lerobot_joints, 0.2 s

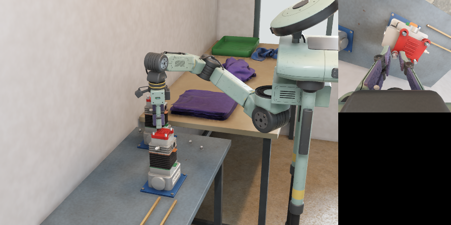R joints 39 108 -67 104 114 -107 -124, 644 129 257, 0 0 -100, -29 96 0, 20. Torso joints 604. Base. Camera 188 1638 992, 24 -88 -40, -97 -25 -3
{"j1.pos": 38.6, "j2.pos": 108.2, "j3.pos": -67.3, "j4.pos": 103.8, "j5.pos": 114.0, "j6.pos": -106.5, "j7.pos": -124.3, "grip.pos": 17, "t1.pos": 603.5, "forward.pos": 0.0, "left.pos": 0.0, "turn_left.pos": 0.0}

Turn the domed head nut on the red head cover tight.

{"j1.pos": 38.4, "j2.pos": 107.8, "j3.pos": -66.9, "j4.pos": 103.8, "j5.pos": 113.7, "j6.pos": -107.0, "j7.pos": -145.2, "grip.pos": 7, "t1.pos": 603.3, "forward.pos": 0.0, "left.pos": -0.1, "turn_left.pos": 0.0}
